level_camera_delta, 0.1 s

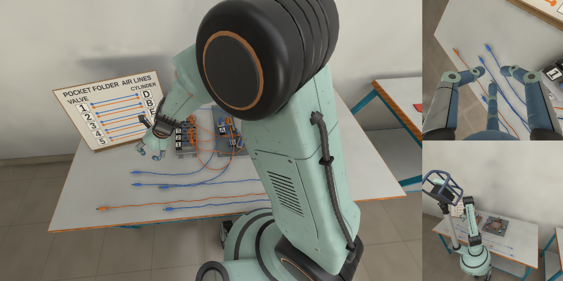R -241 580 282, -50 86 -9, 81 50 31, 33, tips 0 -24 147, 21 12 146, -21 12 146. Base. Head -5 60. Camera 1551, 0 87 50, 100 0 0

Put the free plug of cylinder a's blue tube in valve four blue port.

R481521469494514510501t500500500i500500500m499500500 B500500500
